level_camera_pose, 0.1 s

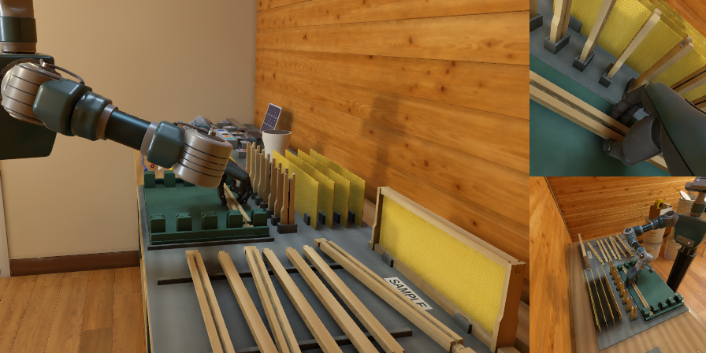R -76 421 1333, -4 100 8, 97 2 26, 25, tips 15 25 125, 23 65 125, 6 64 124, -10 43 56, -22 41 51. Base. Camera 1323, 1 25 97, 100 -3 0
R481605583496600508597502526025t500500500i500500500m500500500r500500500l500500500 B500500500

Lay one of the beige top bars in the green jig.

R481605583496600508597502526031t500495500i500507500m500508501r500500501l500500501
